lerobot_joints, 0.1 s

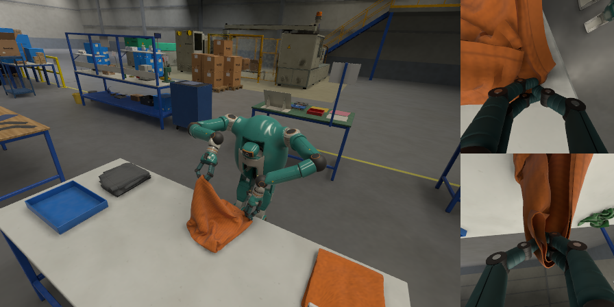R joints 98 39 -64 88 53 -78 -21, 649 -28 289, 70 9 -71, -6 100 7, 0, tips 0 -4 141, 12 6 144, -12 6 144. L joints 87 63 -93 107 77 -56 38, 479 190 30, 18 -10 -98, -85 48 -21, 0, tips 0 0 140, 12 -6 145, -12 1 142. Torso joints 471. Base. Camera 1376 554 909, -77 -45 -45, -52 85 5
{"right_j1.pos": 97.9, "right_j2.pos": 39.4, "right_j3.pos": -63.6, "right_j4.pos": 87.8, "right_j5.pos": 52.8, "right_j6.pos": -78.0, "right_j7.pos": -21.4, "right_grip.pos": 0, "right_thumb_x.pos": 0.0, "right_thumb_y.pos": -4.3, "right_thumb_z.pos": 141.1, "right_index_x.pos": 11.5, "right_index_y.pos": 6.4, "right_index_z.pos": 144.1, "right_middle_x.pos": -11.5, "right_middle_y.pos": 6.4, "right_middle_z.pos": 144.5, "left_j1.pos": 87.4, "left_j2.pos": 63.1, "left_j3.pos": -92.5, "left_j4.pos": 107.1, "left_j5.pos": 76.8, "left_j6.pos": -56.4, "left_j7.pos": 38.2, "left_grip.pos": 0, "left_thumb_x.pos": 0.0, "left_thumb_y.pos": 0.3, "left_thumb_z.pos": 140.1, "left_index_x.pos": 11.5, "left_index_y.pos": -6.3, "left_index_z.pos": 144.9, "left_middle_x.pos": -11.5, "left_middle_y.pos": 0.8, "left_middle_z.pos": 142.0, "t1.pos": 471.0, "forward.pos": 0.0, "left.pos": 0.0, "turn_left.pos": 0.0}

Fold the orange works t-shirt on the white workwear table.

{"right_j1.pos": 98.1, "right_j2.pos": 38.9, "right_j3.pos": -63.6, "right_j4.pos": 88.5, "right_j5.pos": 52.8, "right_j6.pos": -78.3, "right_j7.pos": -21.3, "right_grip.pos": 0, "right_thumb_x.pos": 0.0, "right_thumb_y.pos": 15.4, "right_thumb_z.pos": 129.0, "right_index_x.pos": 11.5, "right_index_y.pos": -11.3, "right_index_z.pos": 134.9, "right_middle_x.pos": -11.5, "right_middle_y.pos": -12.4, "right_middle_z.pos": 134.5, "left_j1.pos": 86.8, "left_j2.pos": 64.3, "left_j3.pos": -92.5, "left_j4.pos": 110.5, "left_j5.pos": 74.1, "left_j6.pos": -56.6, "left_j7.pos": 43.3, "left_grip.pos": 0, "left_thumb_x.pos": 0.0, "left_thumb_y.pos": -17.5, "left_thumb_z.pos": 128.2, "left_index_x.pos": 11.5, "left_index_y.pos": 13.8, "left_index_z.pos": 133.9, "left_middle_x.pos": -11.5, "left_middle_y.pos": 12.6, "left_middle_z.pos": 135.3, "t1.pos": 471.0, "forward.pos": 0.1, "left.pos": 0.0, "turn_left.pos": 0.0}
